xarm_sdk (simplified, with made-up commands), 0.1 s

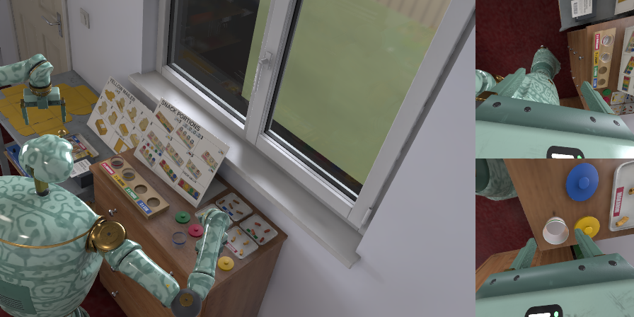R 259 -518 1024, 0 0 -100, 89 -46 0, 76. L 339 175 1331, 0 0 -100, 61 -79 0, 110. Base. Camera -742 -743 2404, 74 15 -65, 32 -93 16
right.set_servo_cartesian([259.2, -517.7, 1024.0, -179.8, 0.2, 62.3])
right.set_gripper_position(589)
left.set_servo_cartesian([339.1, 175.2, 1331.2, 179.9, 0.1, 37.6])
left.set_gripper_position(850)
base.move(0.0, 0.0, 0.0)

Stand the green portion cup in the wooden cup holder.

right.set_servo_cartesian([259.6, -518.8, 999.5, -179.7, 0.1, 62.2])
left.set_servo_cartesian([339.0, 175.1, 1331.2, 179.9, 0.1, 37.6])
